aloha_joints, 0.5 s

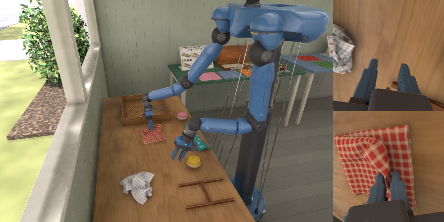R joints 21 27 44 29 -85 -29, 531 -274 33, -1 53 -85, 3 -85 -53, 11. L joints -9 -12 110 -4 -73 -80, 453 170 110, 42 0 -91, -91 0 -42, 34. Torso joints 803. Base. Camera 700 1114 929, -18 -86 -48, -98 21 -2
[-0.162, -0.205, 1.918, -0.073, -1.279, -1.399, 0.36, 0.371, 0.470, 0.771, 0.514, -1.485, -0.509, 0.12, 0.803, 0.000, 0.000, 0.000]

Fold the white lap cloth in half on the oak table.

[-0.163, -0.205, 1.917, -0.074, -1.280, -1.398, 0.36, 0.383, 0.476, 0.764, 0.511, -1.491, -0.517, 0.25, 0.803, 0.000, 0.000, 0.000]
